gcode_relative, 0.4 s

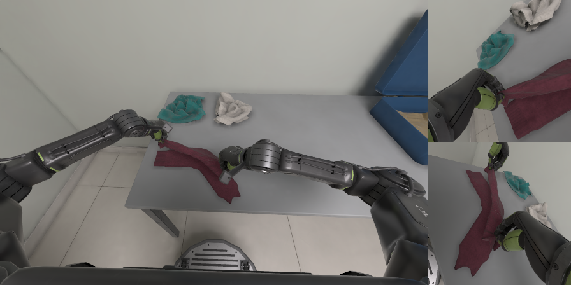R 391 -39 826, -1 1 -100, 82 57 0, 0, tips 15 51 120, 22 58 125, 4 57 125, -13 53 122, -28 55 110. L 527 234 827, 0 0 -100, -100 7 0, 0, tips 16 -45 121, 22 -58 125, 4 -55 124, -13 -53 122, -27 -55 110. Base. Head 1 50. Camera 99 3 1332, 64 2 -77, 3 -100 0

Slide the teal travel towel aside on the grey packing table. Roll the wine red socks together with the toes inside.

T1 G91 G1 X-21.6 Y1.3 Z-16.3
T2 G91 G1 X-23.7 Y2.5 Z-15.7
